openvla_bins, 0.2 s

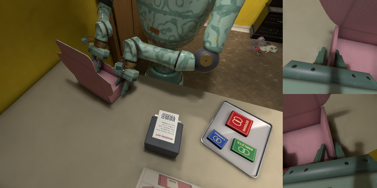R -259 -144 748, -35 86 38, -79 -49 37, 30. L -101 -16 647, -32 88 36, -80 -45 39, 30. Base. Camera 546, -3 -59 -81

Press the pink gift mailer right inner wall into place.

117 142 120 128 128 127 47 128 128 128 128 128 128 70 128 128 128
